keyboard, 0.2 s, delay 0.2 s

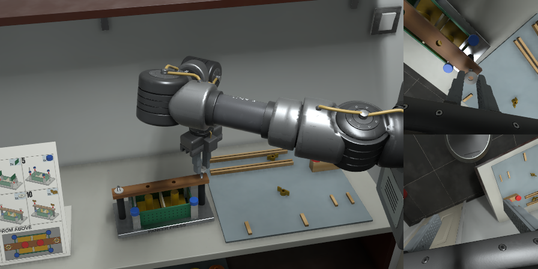R 604 615 1086, 0 100 0, -100 0 1, 110. L -7 912 1108, 0 100 0, 72 0 69, 22. Base. Camera 1066, 0 59 81, 100 1 0

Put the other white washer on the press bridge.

L> f4 x22
